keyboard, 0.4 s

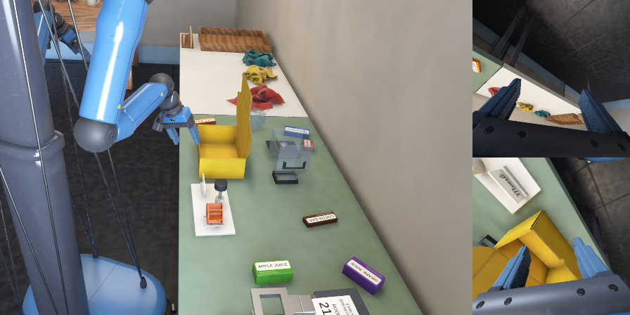R -107 694 1184, 35 92 17, -91 28 31, 70. L -585 580 1620, 40 82 40, -70 0 71, 94. Base. Camera 837, 5 54 84, 100 -9 0

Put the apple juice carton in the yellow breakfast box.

B 24 7 -7.8
